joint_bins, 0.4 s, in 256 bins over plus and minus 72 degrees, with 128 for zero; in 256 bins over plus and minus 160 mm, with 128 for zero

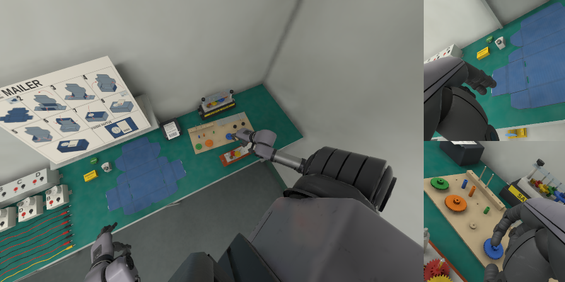R joints -39 30 115 14 -36 26, 283 -378 918, 2 10 -99, 100 -9 1, 13, tips 16 27 109, 23 67 111, 5 44 74, -11 40 66, -27 38 59. L joints -20 23 124 14 -66 14, 381 347 1005, 0 0 -100, -100 0 0, 96, tips 15 12 123, 26 -105 124, 5 -106 125, -16 -106 122, -40 -102 103. Torso joints 641. Base. Camera 197 -42 1728, 24 -27 -93, -74 -67 0

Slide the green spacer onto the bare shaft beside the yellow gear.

161 103 106 99 111 137 32 128 128 128 128 128 128 128 128 128 128 128 128 128 128 128 128 128 128 128 128 128 255 128 128 128 128 128 128 128 128 128 128 128 128 128 128 128 128 128 128 128
